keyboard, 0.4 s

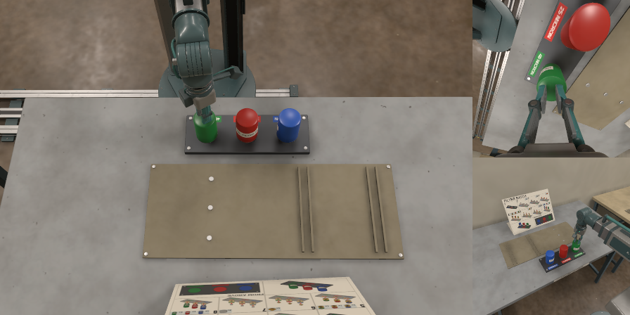R -103 1049 608, 1 100 -1, 50 -1 -87, 17. Base. Camera 1167, -2 91 42, 100 2 0

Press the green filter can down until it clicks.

> r20 z40
